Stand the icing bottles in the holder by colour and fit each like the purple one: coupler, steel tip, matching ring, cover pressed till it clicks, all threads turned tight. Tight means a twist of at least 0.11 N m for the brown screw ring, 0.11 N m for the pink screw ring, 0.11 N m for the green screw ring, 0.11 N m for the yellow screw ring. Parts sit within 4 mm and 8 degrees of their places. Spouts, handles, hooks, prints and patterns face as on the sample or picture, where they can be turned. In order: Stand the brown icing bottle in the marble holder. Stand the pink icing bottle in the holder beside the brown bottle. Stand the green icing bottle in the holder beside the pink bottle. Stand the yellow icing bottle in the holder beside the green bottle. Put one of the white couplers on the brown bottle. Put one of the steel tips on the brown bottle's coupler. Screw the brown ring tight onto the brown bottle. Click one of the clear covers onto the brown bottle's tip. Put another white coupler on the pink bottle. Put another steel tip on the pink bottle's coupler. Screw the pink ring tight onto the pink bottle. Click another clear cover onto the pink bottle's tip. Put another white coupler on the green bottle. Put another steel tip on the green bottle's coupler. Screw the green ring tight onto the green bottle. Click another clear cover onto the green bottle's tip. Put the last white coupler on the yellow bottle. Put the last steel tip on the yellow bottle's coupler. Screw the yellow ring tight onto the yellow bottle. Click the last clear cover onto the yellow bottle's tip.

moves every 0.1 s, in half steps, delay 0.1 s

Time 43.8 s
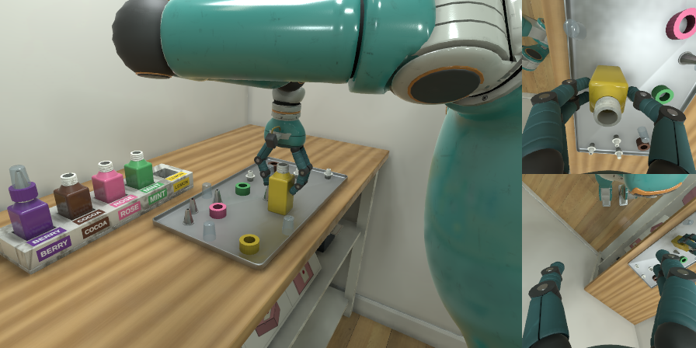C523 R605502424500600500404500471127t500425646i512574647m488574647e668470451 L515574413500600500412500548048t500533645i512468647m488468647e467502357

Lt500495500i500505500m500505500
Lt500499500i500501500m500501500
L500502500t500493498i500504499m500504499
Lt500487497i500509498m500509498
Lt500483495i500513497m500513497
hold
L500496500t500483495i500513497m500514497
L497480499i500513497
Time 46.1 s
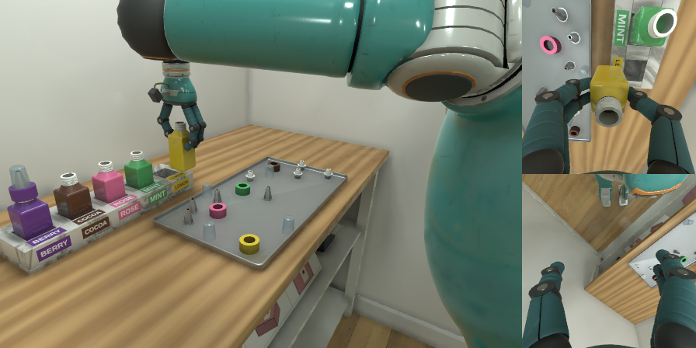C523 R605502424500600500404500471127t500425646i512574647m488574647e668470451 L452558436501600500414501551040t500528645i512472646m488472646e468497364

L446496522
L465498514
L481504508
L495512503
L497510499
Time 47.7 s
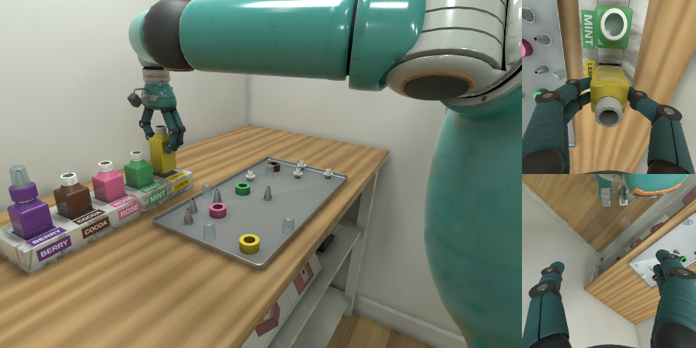C523 R605502424500600500404500471127t500425646i512574647m488574647e668470451 L443563440500600500414500550040t500528645i512472646m488472646e471501371

L500512500
L500512500
L500510500
L500510500
L499510498
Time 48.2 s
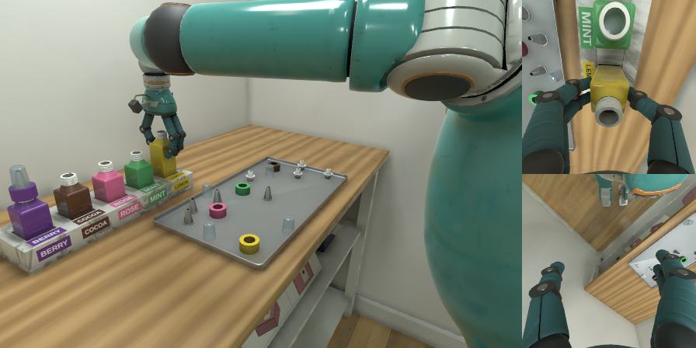C523 R605502424500600500404500471127t500425646i512574647m488574647e668470451 L443567440500600500414500550040t500528645i512472646m488472646e471502371

L500510500
L500510500
L500510500
L500510500
L500510500
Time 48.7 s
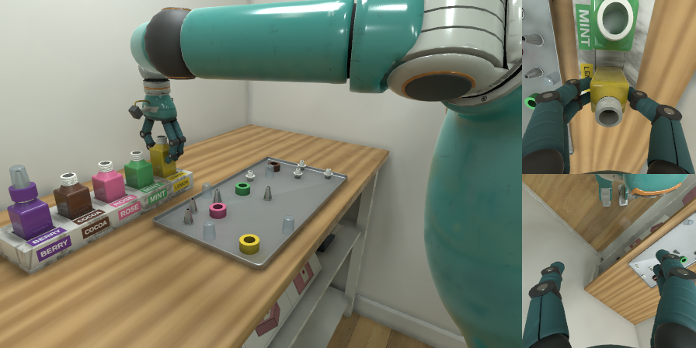C523 R605502424500600500404500471127t500425646i512574647m488574647e668470451 L443570440500600500414500550040t500528645i512472646m488472646e471504371

L500510500
L500510500
L500510500
L500510500
L501510502
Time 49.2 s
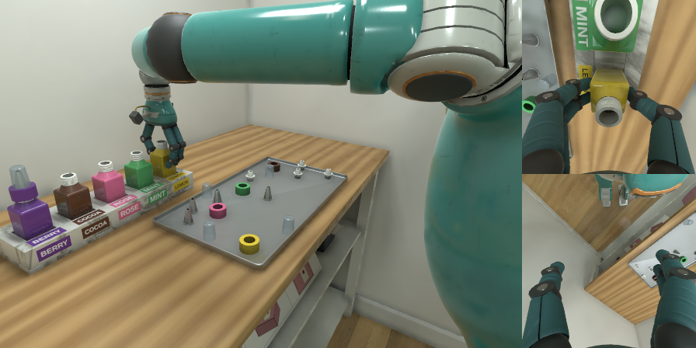C523 R605502424500600500404500471127t500425646i512574647m488574647e668470451 L443573440500600500414500550040t500528645i512472646m488472646e472505372

L500510500
L500508500
L500498500
hold
L500500500
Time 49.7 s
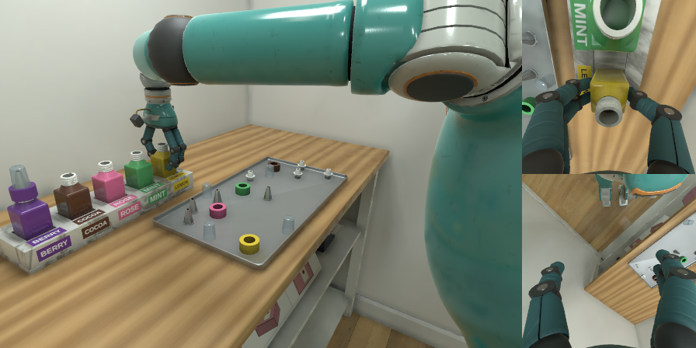C523 R605502424500600500404500471127t500425646i512574647m488574647e668470452 L443574440500600500414500550040t500528645i512472646m488472646e472506372

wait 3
L500498500t500485496i500512497m500512497
Lt500493499i500505499m500505499
Lt500501500i500499500m500499500
L500494500t500502500i500498500m500498500
L500478500t500503500i500497500m500497500
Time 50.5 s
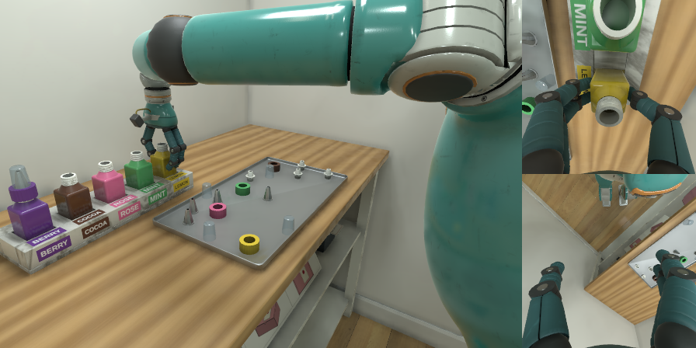C523 R605502424500600500404500471127t500425646i512574647m488574647e668470452 L443574440500600500414500550043t500530646i512470647m488470647e472506372

L501460502t500503500i500496500m500496500
L509452509t500505500i500496500m500496500
L523458517t500504500
L545476533
L566494544
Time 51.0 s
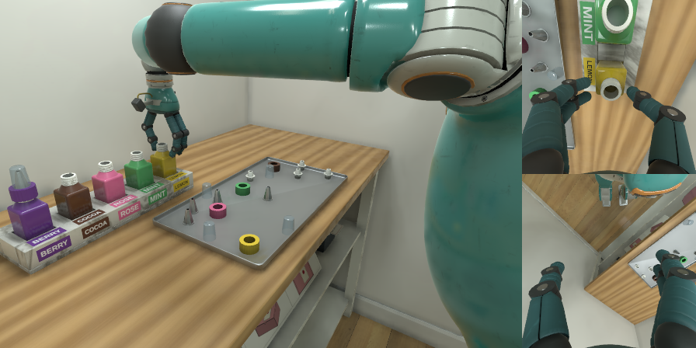C523 R605502424500600500404500471127t500425646i512574647m488574647e668470451 L446563443500600500413500550053t500535646i512466647m488466647e472501373

L584510544500502500500
L591518536
L599526525
L599530516
L598534510
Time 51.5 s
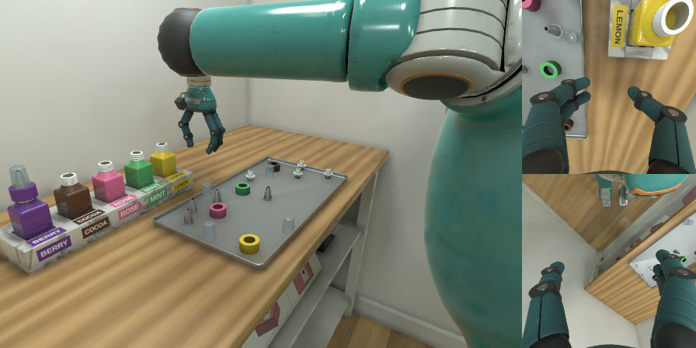C523 R605502424500600500404500471127t500425646i512574647m488574647e668470451 L470568452500600500414500551053t500536646i512466647m488466647e475504378

L595534504
L587534502
L575532501
L555526501
L537518501
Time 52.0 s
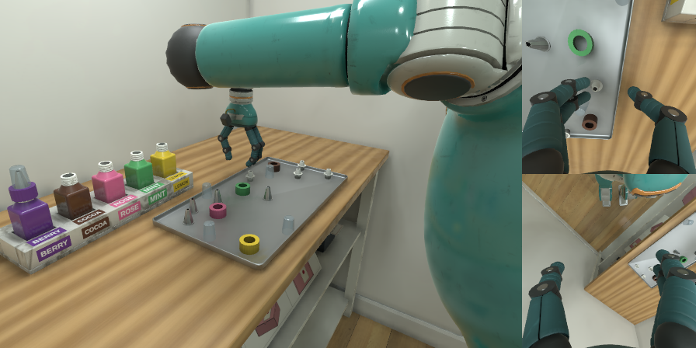C523 R605502424500600500404500471127t500425646i512574647m488574647e668470451 L493576453500600500414500551053t500536646i512466647m488466647e477509381

L518508500
L504502500502502499500
hold
L500500500500500500500
hold
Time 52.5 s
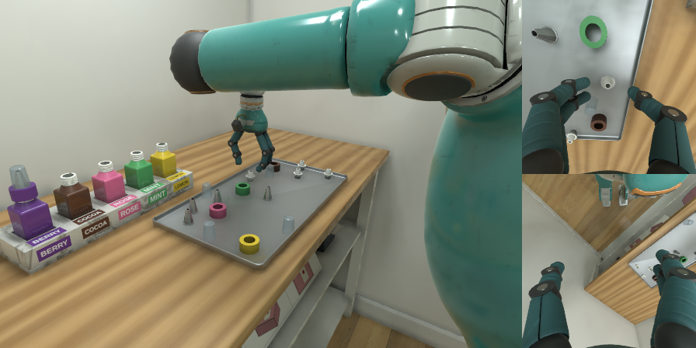C523 R605502424500600500404500471127t500425646i512574647m488574647e668470451 L497578453500600501414500551053t500536646i512466647m488466647e477510381

hold
L499510503t500496500i500504500m500504500
L499522503t500490500i500510500m500505500
L500532500t500495500i500505500m500505500
L500532500t500495500i500505500m500505500
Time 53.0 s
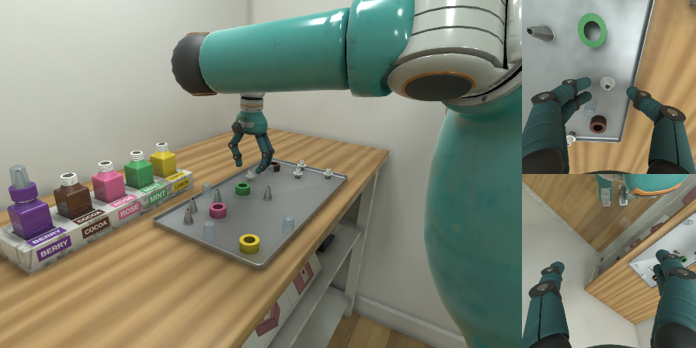C523 R605502424500600500404500471127t500425646i512574647m488574647e668470452 L497581453500600500414500551044t500530646i512471647m488469647e478512382

L498526501t500496500i500504500m500505500
L498518501t500499500i500501500m500502500
L500510500t500495499i500504499m500503499
L502504499t500499500i500501500m500502500
Lt500494498i500504499m500504499
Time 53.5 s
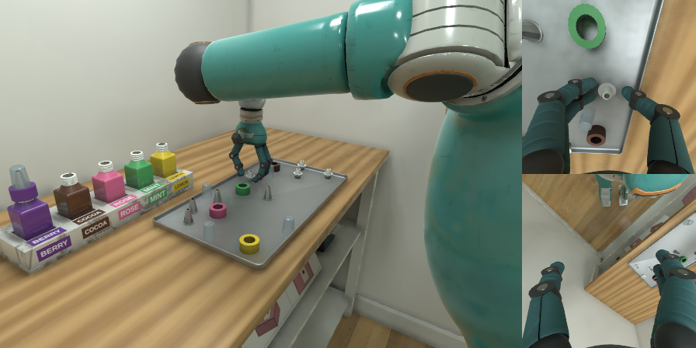C523 R605502424500600500404500471127t500425646i512574647m488574647e668470451 L497586453500600500414500551034t500526645i512475646m488474646e478514382

Lt500490497i500508498m500508498
Lt500497500i500503500m500503500
Lt500498501i500503501m500503501
Lt500499502i500502501m500502501
Li500503501m500503501
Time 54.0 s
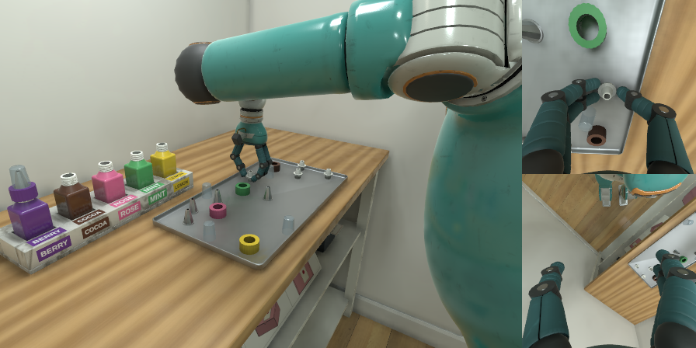C523 R605502424500600500404500471127t500425646i512574647m488574647e668470451 L497587453500600500414500551024t500520645i512480646m488479646e478514382

Lt500496500i500504500m500504500
Lt500495500i500505500m500504500
Lt500501500i500500499m500505500
Lt500497499i500502499m500502499
Lt500494497i500505498m500504498
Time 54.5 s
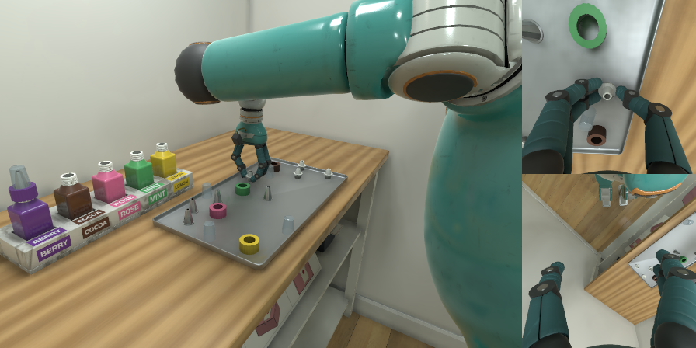C523 R605502424500600500404500471127t500425646i512574647m488574647e668470451 L497587453500600500414500551019t500519646i512482647m488482647e478514382

Lt500492497
L500496500
L496482497m500504499
L486466491
L466456475
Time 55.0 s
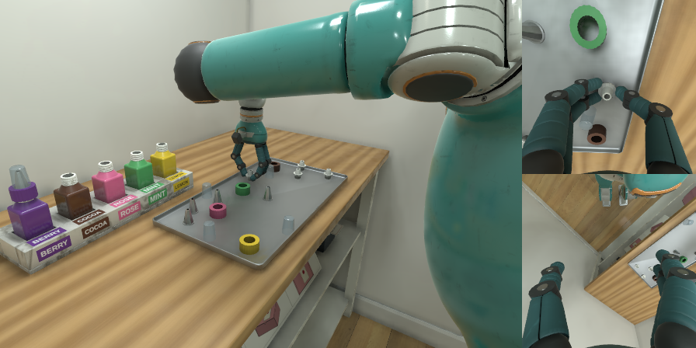C523 R605502424500600500404500471127t500425646i512574647m488574647e668470451 L496584453500600500414500551018t500517645i512483646m488482646e477512381

L447452460
L429452447
L421456440
L417458437
L417460437
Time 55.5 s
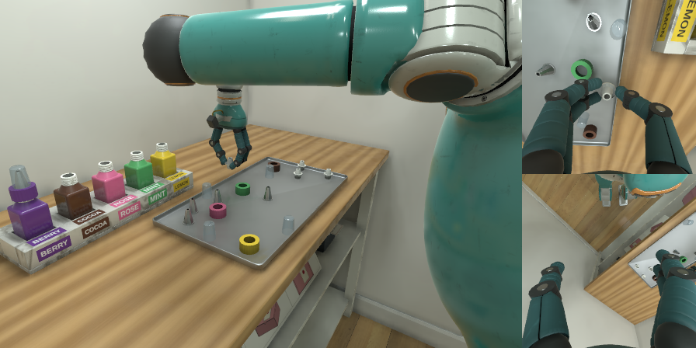C523 R605502424500600500404500471127t500425646i512574647m488574647e668470451 L479572440500600501414500551018t500517645i512483646m488482646e469503364

L416462436
L415464436
L415466436
L414466435
L414470435
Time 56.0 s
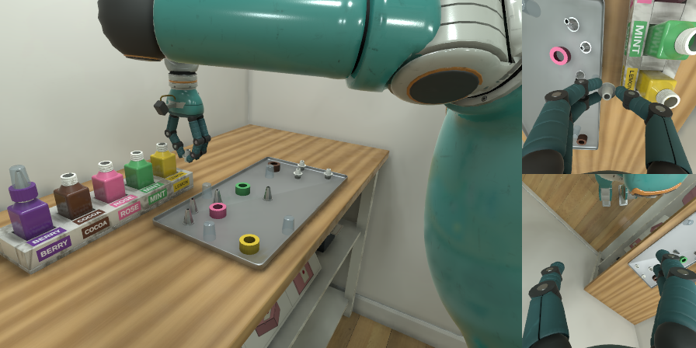C523 R605502424500600500404500471127t500425646i512574647m488574647e668470451 L456562423500600501414500551018t500517645i512483646m488482646e465493347

L414470435498500501500
L413474433
L414476435
L413480433
L414484435
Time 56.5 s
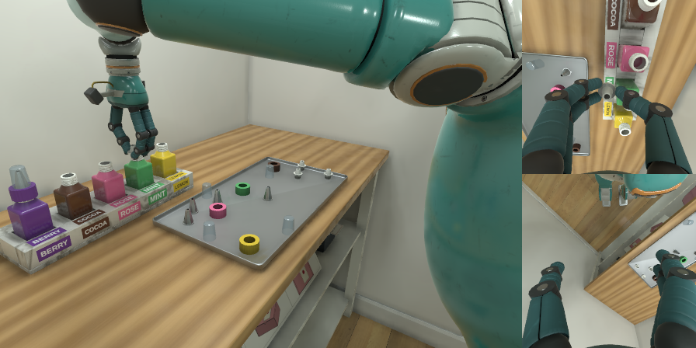C523 R605502424500600500404500471127t500425646i512574647m488574647e668470451 L432554405500600500414500551018t500517645i512483646m488482646e466488338

L419490441
L429494447
L446498458
L465502471
L482508487
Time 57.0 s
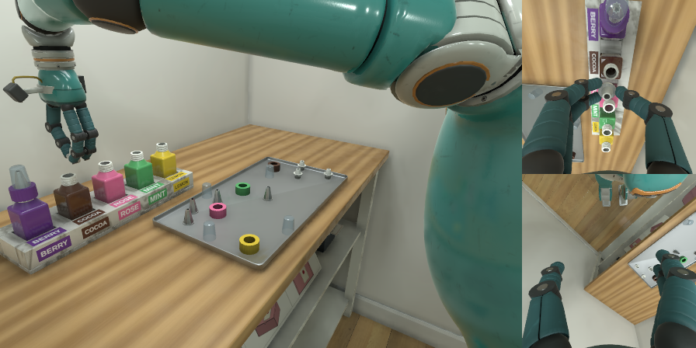C523 R605502424500600500404500471127t500425646i512574647m488574647e668470451 L413552391500600500414500551018t500517645i512483646m488482646e466489338

L494514497
hold
hold
L500500500
hold
L500502500
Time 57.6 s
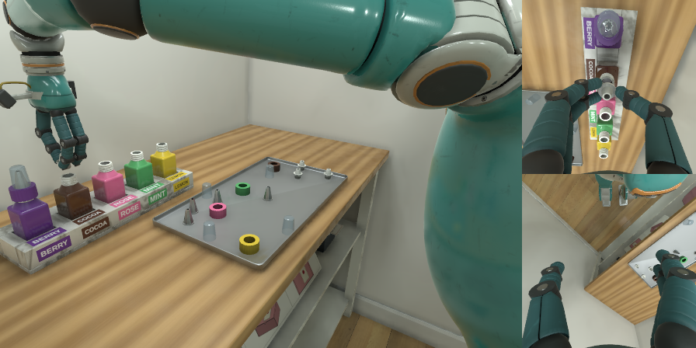C523 R605502424500600500404500471127t500425646i512574647m488574647e668470451 L412554390500600500414500551018t500517645i512483646m488482646e465490338

L502506499
L502510499
L499510498
L500510500
L500512500
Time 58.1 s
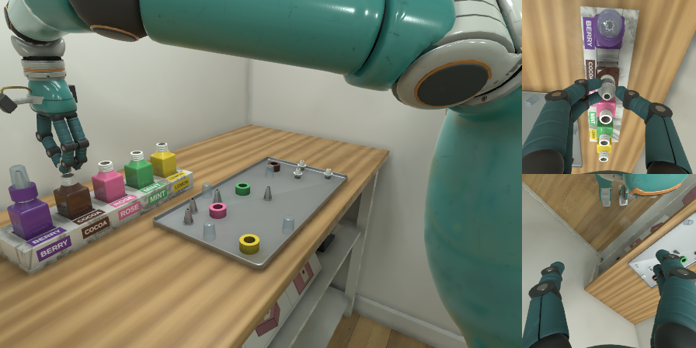C523 R605502424500600500404500471127t500425646i512574647m488574647e668470451 L412556390500600500414500551018t500517645i512483646m488482646e465490338

L501512502
L500512500
L500512500
L500512500
L500512500e498498505
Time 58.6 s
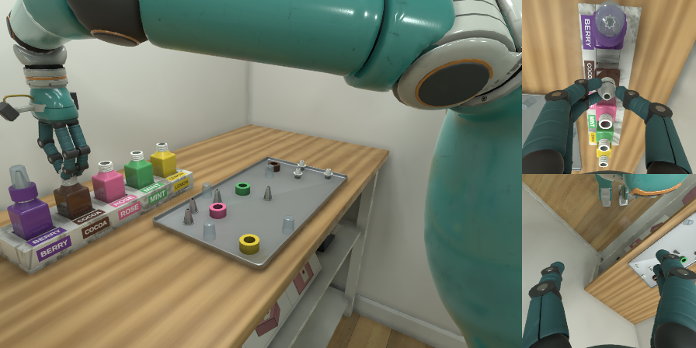C523 R605502424500600500404500471127t500425646i512574647m488574647e668470451 L412560390500600500414500551018t500517645i512483646m488482646e465491338

L500510500
L500508500
L500508500
L500500500
hold
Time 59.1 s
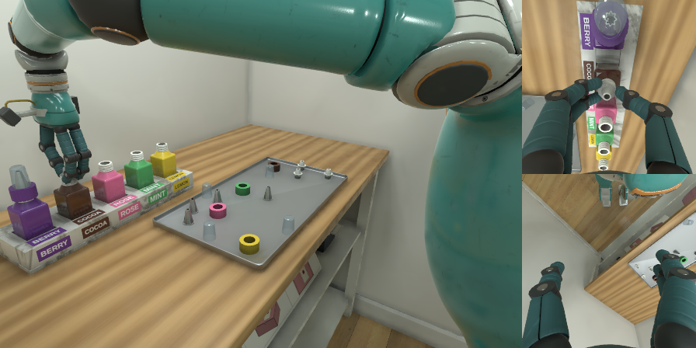C523 R605502424500600500404500471127t500425646i512574647m488574647e668470452 L412561390500600500414500551017t500517645i512483646m488482646e465491338

hold
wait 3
Lt500496499i500504499
Lt500498500i500501500m500502500
L500502500499500498500t500501500i500499500m500499500
Lt500502500i500498500m500498500
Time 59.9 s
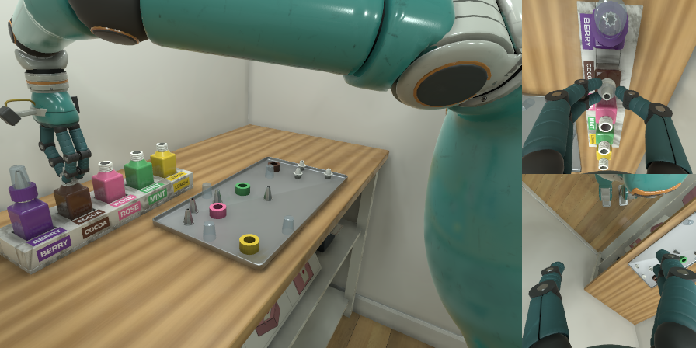C523 R605502424500600500404500471127t500425646i512574647m488574647e668470452 L412561390500600500414500551018t500517645i512482646m488482647e465491338

Lt500503500i500497500m500496500
Lt500504500i500495500m500495500
L500500500t500505500i500495500m500495500
Li500497500m500497500
Lt500503500m500499500
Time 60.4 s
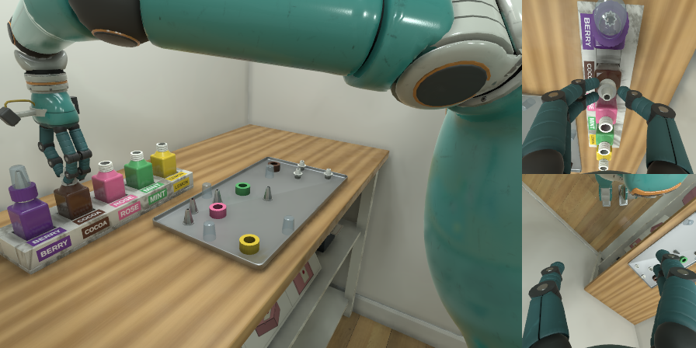C523 R605502424500600500404500471127t500425646i512574647m488574647e668470452 L412561390500600500414501551029t500523645i512477646m488477647e465491339

hold
L500498500
L500482500
L502462499
L510456502
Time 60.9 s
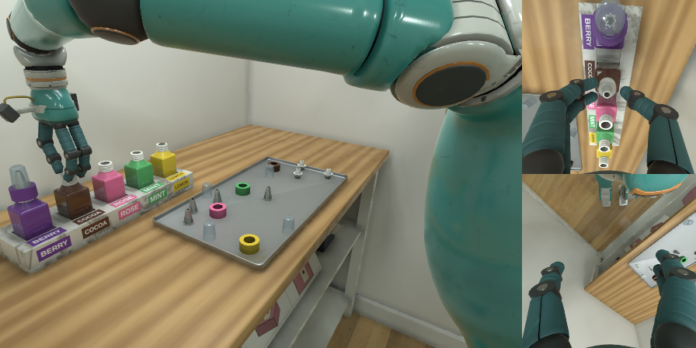C523 R605502424500600500404500471127t500425646i512574647m488574647e668470452 L412557390500600500414500551031t500525645i512477647m488476647e465490338

L524466503
L548488506
L571508510
L586526513
L593538514
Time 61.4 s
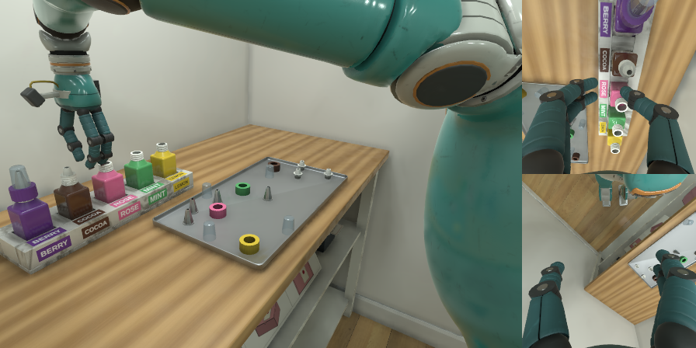C523 R605502424500600500404500471127t500425646i512574647m488574647e668470452 L427555392500600500414500551031t500525645i512477647m488476647e467483331

L595546513
L592550512
L591554513
L591556513502502499500
L582552514
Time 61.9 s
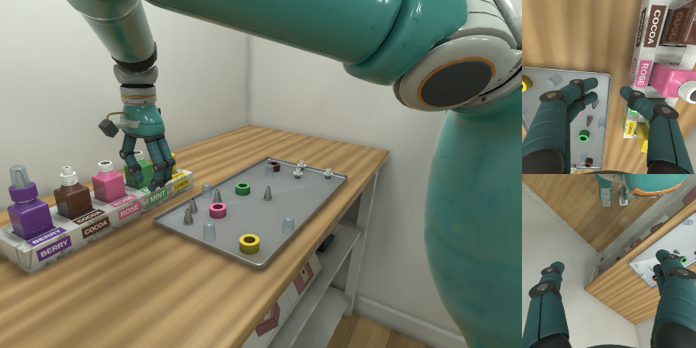C523 R605502424500600500404500471127t500425646i512574647m488574647e668470452 L453569395500600500414500551031t500525645i512477647m488476647e468482328

L569546511
L552538509
L537526506
L519514501
hold
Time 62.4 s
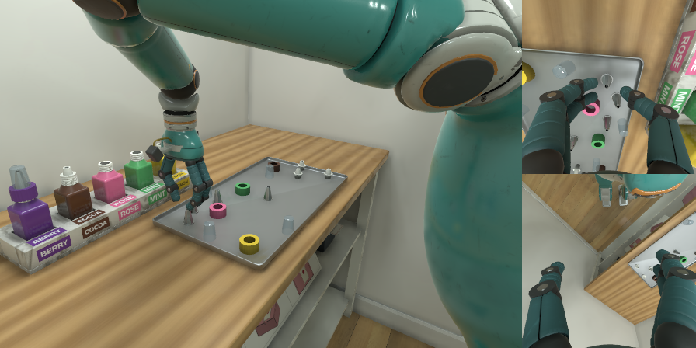C523 R605502424500600500404500471127t500425646i512574647m488574647e668470452 L465578397500600500414500552031t500525645i512477647m488476647e467486330

hold
hold
L499512503t500499500i500501500m500501500
L499524503t500495499i500504499m500504499
L500532500t500499500i500501500m500501500
L500532500t500496499i500503499m500504499
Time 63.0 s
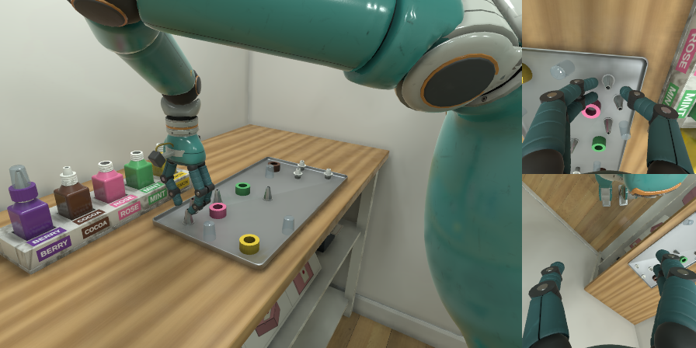C523 R605502424500600500404500471127t500425646i512574647m488574647e668470452 L465581397501600500414501552027t500522645i512478646m488478646e466488331

L500528500t500499500i500501500m500501500
L500518500t500496499i500503499m500503499
L500508500t500502501i500499501m500499501
Lt500502501
hold
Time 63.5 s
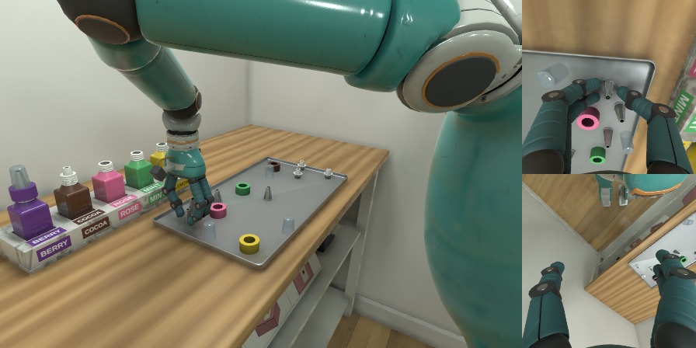C523 R605502424500600500404500471127t500425646i512574647m488574647e668470452 L465586397501600500414501552024t500521645i512480646m488479646e466491332

hold
L498502501t500495500i500505500m500505500
hold
Lt500495500i500506500m500506500
Lt500495500i500505500m500506500
Lt500495500i500505500m500506500
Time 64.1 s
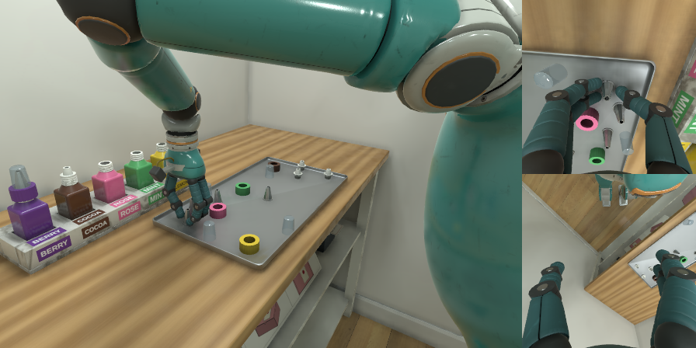C523 R605502424500600500404500471127t500425646i512574647m488574647e668470452 L465587397501600500414500552017t500517646i512484647m488483647e466491332

Lt500495500i500506500m500506500
Lt500495500i500506500m500506500
Lt500499500i500506500m500501500
Lt500497499i500502499m500503499
Lt500494497i500503498m500505497
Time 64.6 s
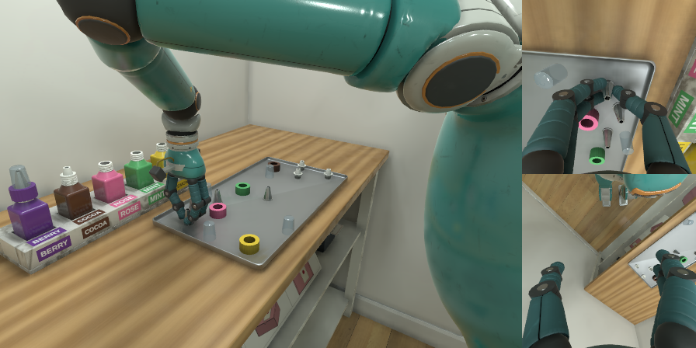C523 R605502424500600500404500471127t500425646i512574647m488574647e668470452 L465586397501600500414500552008t500514646i512490648m488488648e466491332

Lt500491496i500504497m500507497
L498498501t500493497i500503498m500505498
L496482500i500503499m500506498
L492464497t500493498
L478450496
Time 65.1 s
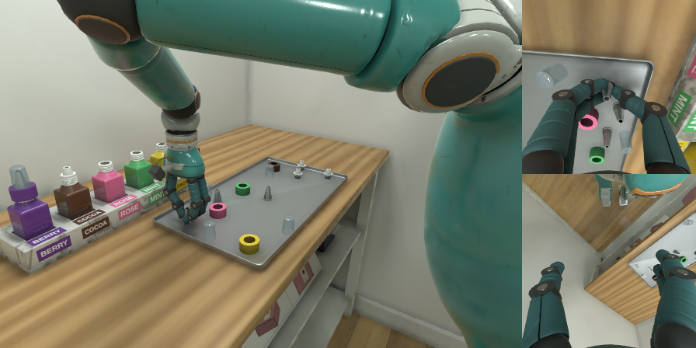C523 R605502424500600500404500471127t500425646i512574647m488574647e668470452 L465584397501600500414500552005t500512645i512490646m488489647e466488331

L461440494i500504499
L444432493t500493497m500507497
L434428490
L426430489m500508497
L424436488
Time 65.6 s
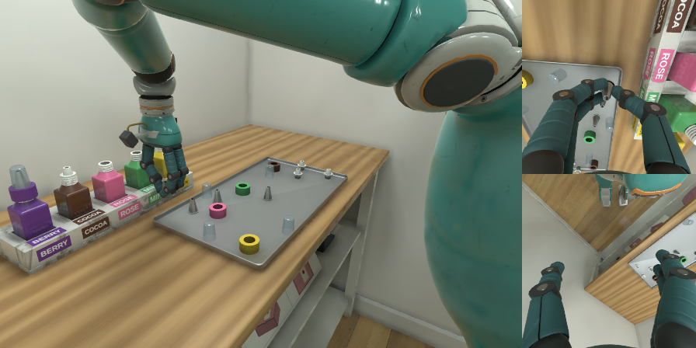C523 R605502424500600500404500471127t500425646i512574647m488574647e668470452 L451566396501600500414500552005t500511645i512490647m488489647e468481327

L419444488
L415448488t500493497i500505498
L412458487
L409468487t500492497
L414480487m500509497e489526535
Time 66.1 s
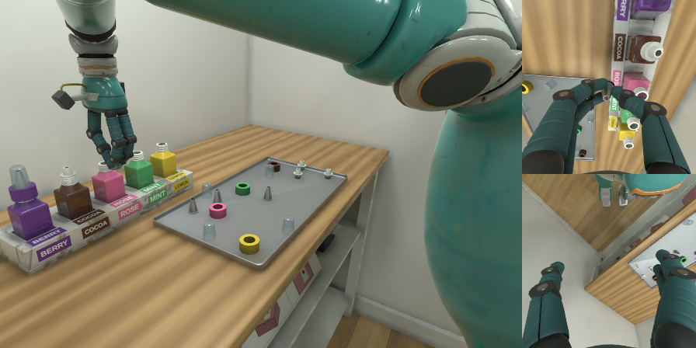C523 R605502424500600500404500471127t500425646i512574647m488574647e668470452 L428553392501600500414501552005t500511645i512490646m488489647e467483331

L425492487498498501500t500492496e492524536
L443500491e495518534
L463504494e497516524
L481502499
hold
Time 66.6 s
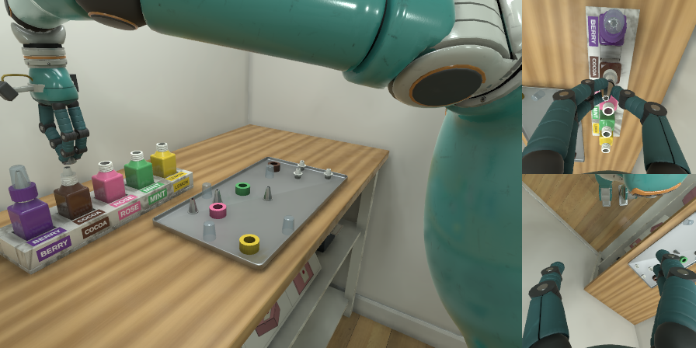C523 R605502424500600500404500471127t500425646i512574647m488574647e668470452 L412551390501600500414501551005t500511645i512490646m488489647e466488338

L500500500
hold
hold
L500504500
L500510500
L500512500
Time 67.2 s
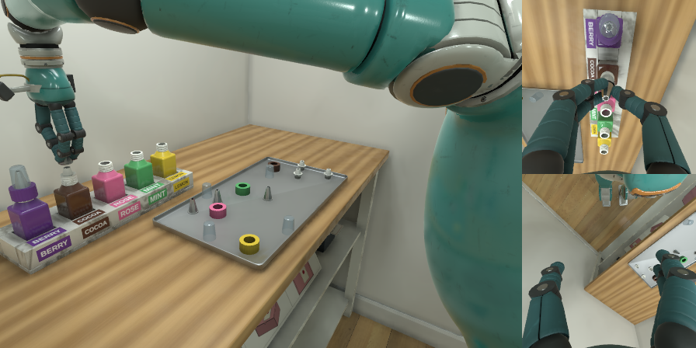C523 R605502424500600500404500471127t500425646i512574647m488574647e668470452 L412552390500600500414500551005t500511645i512490646m488489647e466489338

L500512500
L500512500
L500512500
L500512500
L500510500
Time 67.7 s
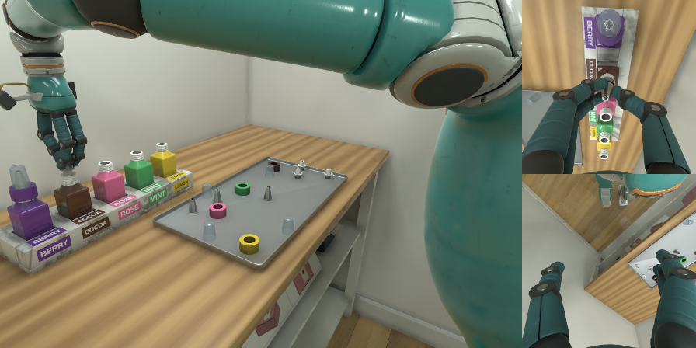C523 R605502424500600500404500471127t500425646i512574647m488574647e668470452 L412555390500600500414500551005t500511645i512490646m488489647e465490339

L500510500
L500512500
hold
L500500500
hold
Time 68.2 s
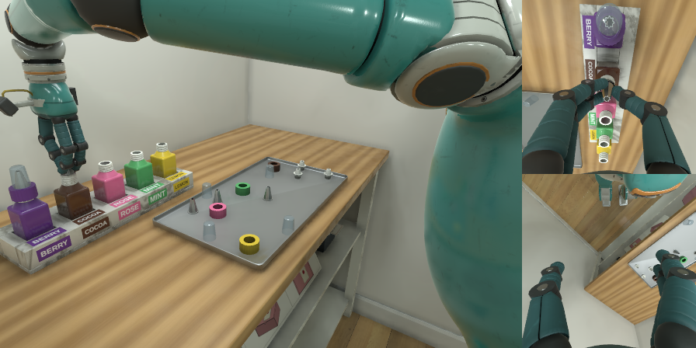C523 R605502424500600500404500471127t500425646i512574647m488574647e668470452 L412557390500600500414500551005t500512645i512491646m488489647e465490339

hold
hold
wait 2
L499500498t500494498i500503499m500507497
L499498498501500502500t500498499i500501500m500503499
L500498500t500501500i500499500m500499500
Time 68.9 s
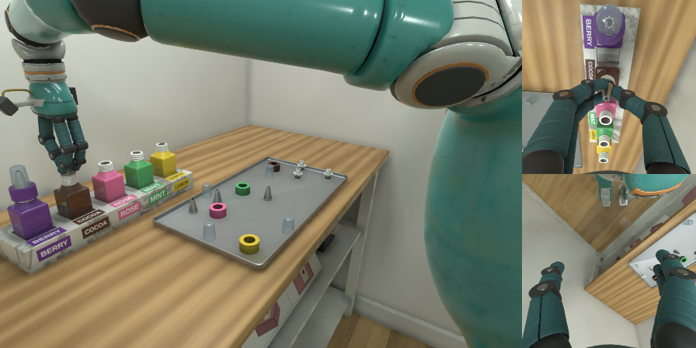C523 R605502424500600500404500471127t500425646i512574647m488574647e668470452 L412557390500600500414500551005t500512645i512491646m488489647e465490338

L500494500t500502500i500498500m500498500
L500476500t500503500i500496500m500497500
L501458502t500504500i500495500m500496500
L508454507500498500500t500511500i500487500m500488499
L520460517500496500500t500516500i500482500m500483499
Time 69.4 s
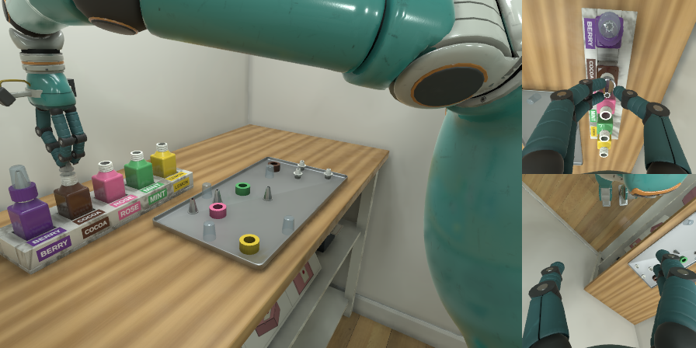C523 R605502424500600500404500471127t500425646i512574647m488574647e668470452 L412551390499600500414499551013t500516645i512486646m488485647e466487338

L541478535500494500500i500485500
L561496552500490500500
L574510563500488500500m500497500
L581516568502486499500
L584522569502486499500
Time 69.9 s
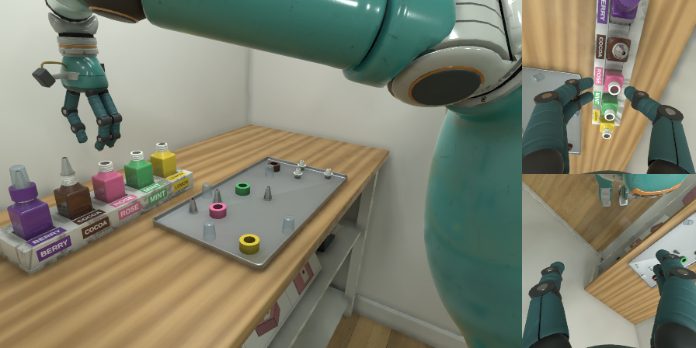C523 R605502424500600500404500471127t500425646i512574647m488574647e668470452 L427548403499600500410499544044t500531645i512470646m488470646e466486339

L585526571499486498500
L585528571499486498500
L582528570500486500500
L581528568502486499500
L584530569502486499500
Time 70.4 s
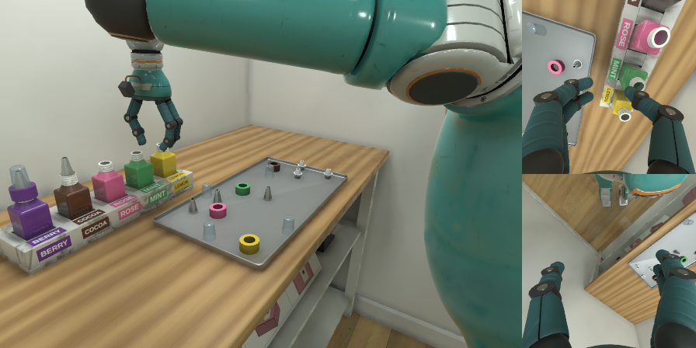C523 R605502424500600500404500471127t500425646i512574647m488574647e668470452 L450555421499600500405499531045t500531645i512470646m488470646e466493349

L584530569500486500500e508524559
L581532568500486500500
L582530570502486499500
L583530567502486499500
L581530568500486500500
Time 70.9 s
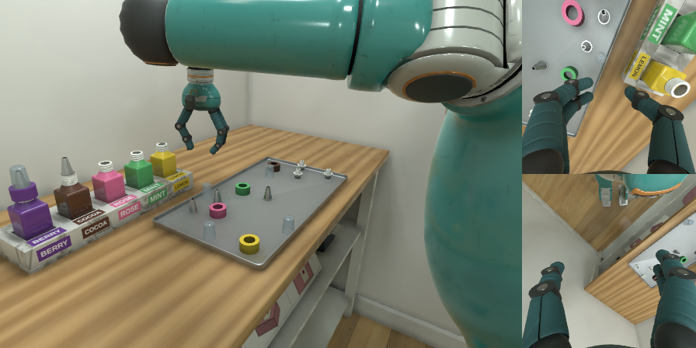C523 R605502424500600500404500471127t500425646i512574647m488574647e668470452 L473563440500600500402500519045t500531645i512470646m488470646e469501367

L581532568500486500500
L584530569500486500500
L583530567500486500500
L584530569502486499500
L583530567502486499500
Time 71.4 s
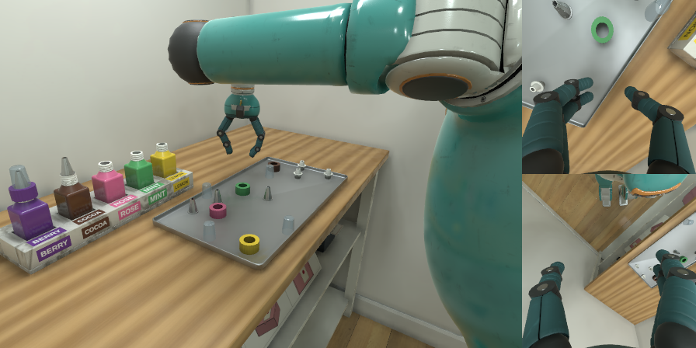C523 R605502424500600500404500471127t500425646i512574647m488574647e668470452 L495572458500600500400500505045t500531645i512470646m488470646e481509387

L576526564502488499500
L567522555500490500500
L549514542500492500500
L533510528500494500500
L515504512
